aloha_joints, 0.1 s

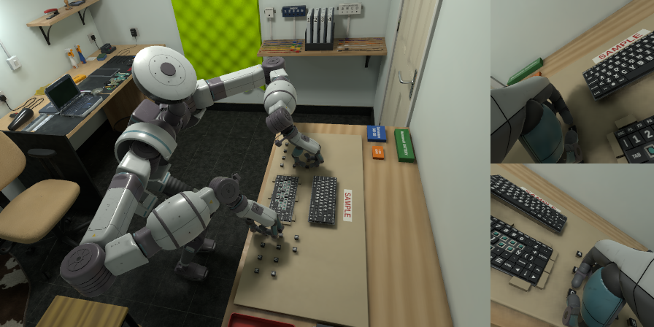R joints 99 87 -57 136 61 -74 59, 595 -371 22, 1 0 -100, 99 -12 1, 4, tips 24 40 133, 27 76 135, 9 54 93. L joints 131 34 -91 118 57 -88 89, 715 3 22, -1 0 -100, -100 -7 1, 5, tips 24 -40 133, 27 -76 135, 8 -54 93. Torso joints 267. Camera 780 -1048 964, -24 72 -65, 97 21 -11
[2.295, 0.598, -1.594, 2.059, 1.003, -1.538, 1.545, 0.04, 0.024, -0.040, 0.133, 0.027, -0.076, 0.135, 0.008, -0.054, 0.093, 1.728, 1.512, -0.994, 2.377, 1.068, -1.297, 1.036, 0.04, 0.024, 0.040, 0.133, 0.027, 0.076, 0.135, 0.009, 0.054, 0.093, 0.267]

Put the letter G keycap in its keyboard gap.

[2.292, 0.597, -1.595, 2.060, 1.000, -1.537, 1.547, 0.04, 0.024, -0.040, 0.133, 0.027, -0.077, 0.135, 0.008, -0.054, 0.093, 1.725, 1.515, -0.996, 2.379, 1.064, -1.292, 1.039, 0.03, 0.024, 0.040, 0.132, 0.027, 0.076, 0.135, 0.008, 0.054, 0.093, 0.267]
